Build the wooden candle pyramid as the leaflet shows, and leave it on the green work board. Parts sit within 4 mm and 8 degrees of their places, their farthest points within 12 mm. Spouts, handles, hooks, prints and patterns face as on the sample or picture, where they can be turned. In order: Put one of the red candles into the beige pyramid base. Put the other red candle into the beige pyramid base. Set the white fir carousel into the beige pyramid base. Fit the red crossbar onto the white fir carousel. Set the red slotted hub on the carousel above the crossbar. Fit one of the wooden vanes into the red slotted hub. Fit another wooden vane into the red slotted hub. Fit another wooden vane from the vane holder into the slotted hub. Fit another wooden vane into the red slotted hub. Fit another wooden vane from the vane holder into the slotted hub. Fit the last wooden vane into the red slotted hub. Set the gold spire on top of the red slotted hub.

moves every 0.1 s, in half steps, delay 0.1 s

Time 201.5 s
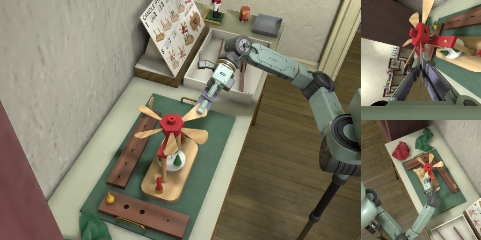C548 R521718455445540427493585552002e636738504

R513498467498538501500
R510500468501538502500
R507500467501538502500
R505500467498538501500
R502502472498530501500
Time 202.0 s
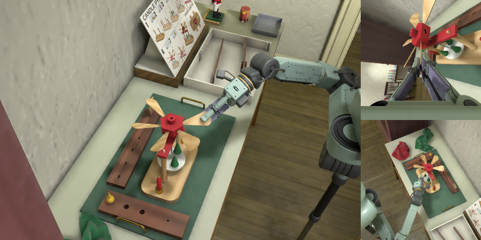C548 R523719447424540449510585552002e651728501

R502506479501522502513
R501506489
hold
R500502500498500499500
R500500500
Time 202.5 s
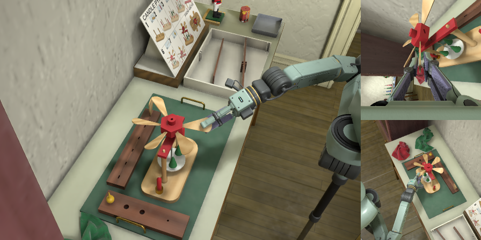C548 R524719442416539463518585549017e658712498

hold
hold
hold
R506494507
R513488517
R523480529
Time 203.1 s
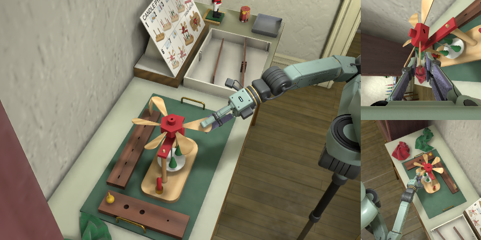C548 R524719443416539463519586548019e659713498

R528476538499502496500
R521478544497508488500
R509486545493512481500
R494494545491516476500
R483498549488518472500
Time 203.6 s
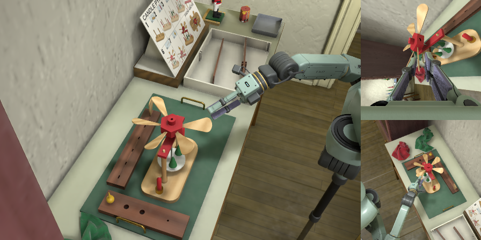C548 R530714454418546466530585543019e663711495

R473504551488518472500
R467510553490518472500
R464514554490518472500
R458516558490518472500
R453520559490518472500
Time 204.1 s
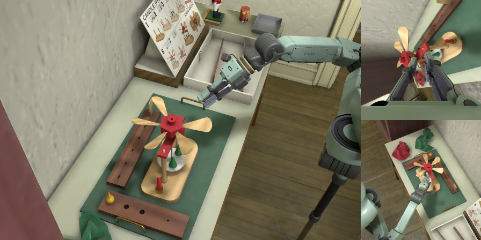C548 R522715467427562473556578528019e654699497

R449522561490520472500
R446524559490520472500
R446526559490518472500e414488512
R444530558490518472500e407508516
R443534554490520474500e407504508
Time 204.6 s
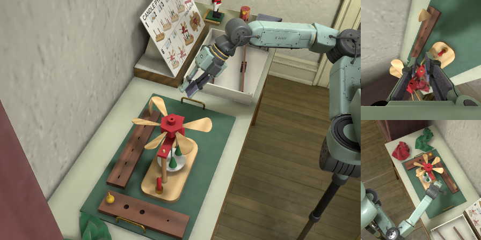C548 R509721483442578476578562510019e633690499

R442536552490520472500
R445536549490518472500
R448536544490518474500
R450538542490518474500
R454542534490518472500
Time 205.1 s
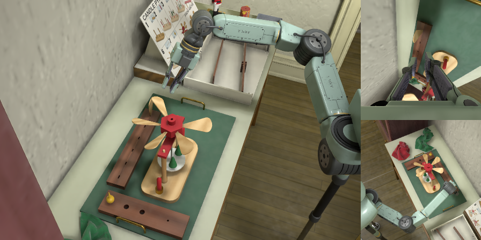C548 R492732498462589475592536488019e601691498

R456544529490518472500
R462544521490518474500
R469540515490518474500
R479532508494514479500
R488522503497508488500
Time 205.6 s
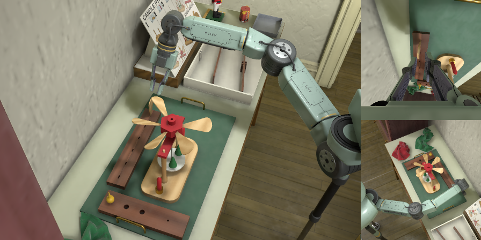C548 R482742504481593470595510470019e576697490

R496510501498504494500
hold
hold
hold
hold
